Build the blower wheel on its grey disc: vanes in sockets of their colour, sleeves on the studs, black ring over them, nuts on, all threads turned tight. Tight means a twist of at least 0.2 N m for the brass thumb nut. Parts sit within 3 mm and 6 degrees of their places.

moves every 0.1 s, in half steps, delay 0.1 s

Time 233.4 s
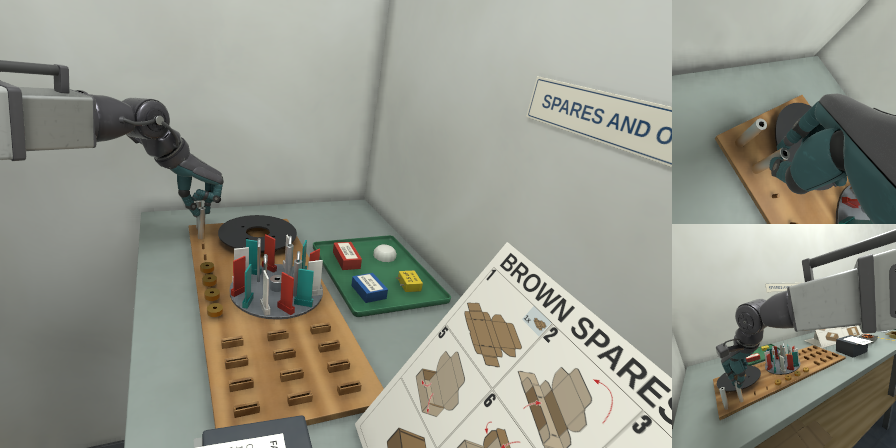C525 R436602465497600497572504570000t516541622i516564622m506535582r492530571l484530562e406547424

R503460497m501499496r500499496
R508438490m500499496r500499496l500501498
R519424479m500499496r500500496
R539422462499498502500m500499496
R554432446m500499496r500500497
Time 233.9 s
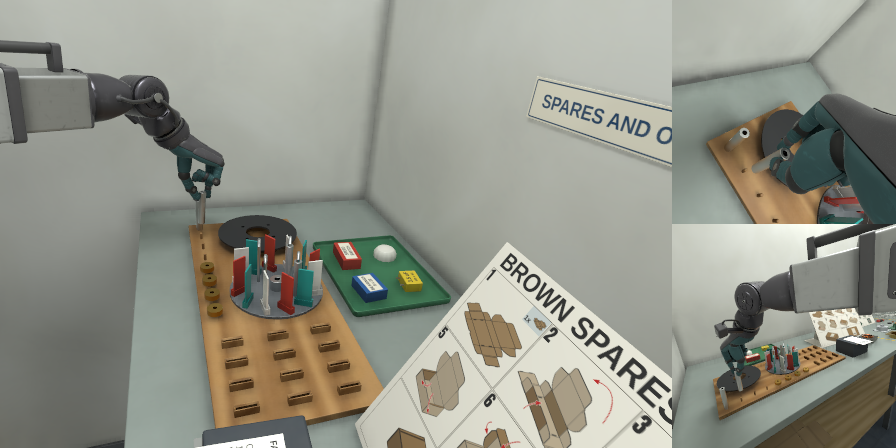C525 R437590463497600497571504570000t516541622i516564622m507534577r492528566l483531557e407537422

R565446433m500499496r500500497
R572460427m500499496
R575472424497500501500
R575480424
R572488425497498501500
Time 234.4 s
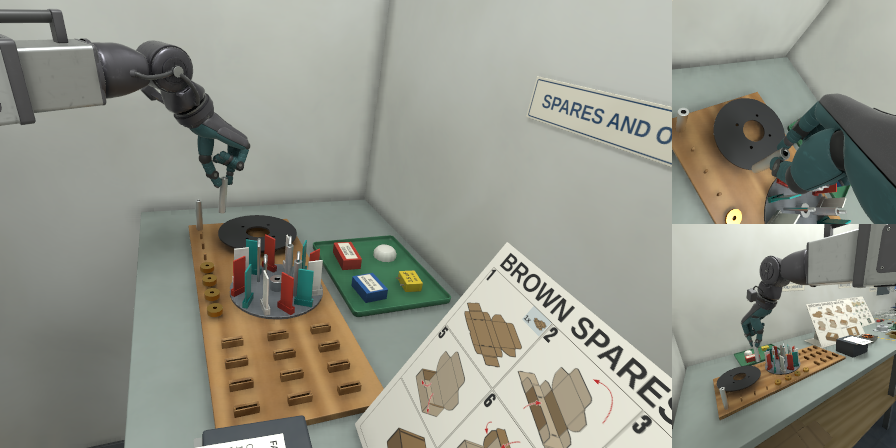C525 R452577448496600497571505570000t515541621i516564622m507533572r492528564l483531557e421526408

R568494430
R558496439
R548498450
R536500463
R525502475
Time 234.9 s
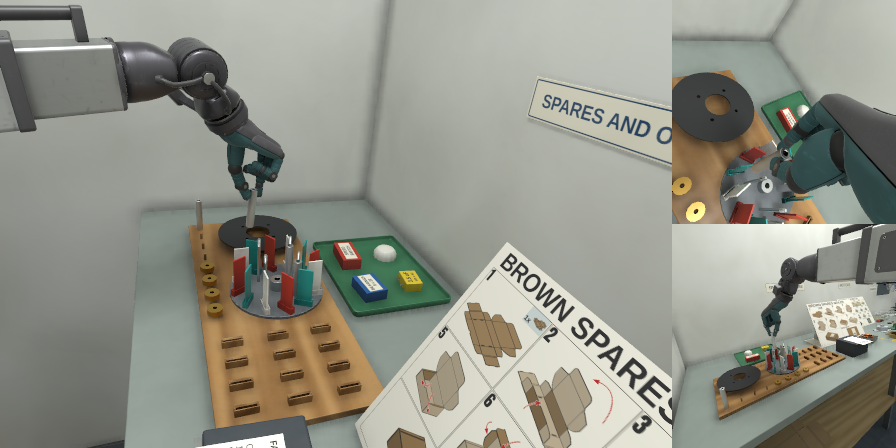C525 R469575429495600496570506571000t515541621i516564622m507533571r492528564l483531557e435524395

R514502486
hold
hold
hold
R503504499503500499500
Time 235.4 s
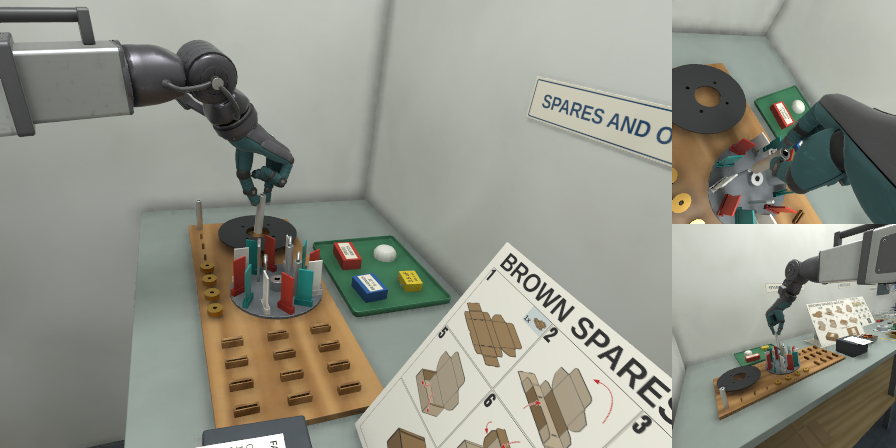C525 R473575426496600496570506571000t515541621i516564622m507533571r492528564l483531557e437524392

R502506494510500497500
R503510493512500498500
R502510494507500498500
R503512499
R502512501
